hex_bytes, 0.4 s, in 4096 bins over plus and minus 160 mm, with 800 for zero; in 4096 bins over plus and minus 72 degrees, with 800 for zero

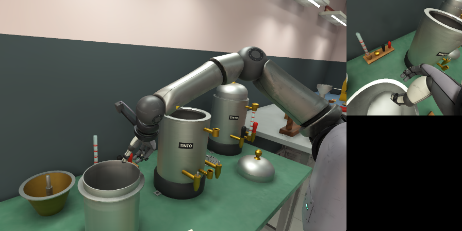R -100 319 583, -54 84 -4, 48 34 81, 42, tips 13 12 104, 20 67 105, 5 66 105, -9 34 55. Base. Camera 525, 2 29 96, 100 -7 0

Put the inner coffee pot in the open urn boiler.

7888618EE8008008007BF800800800800800800800800800800800800800800800
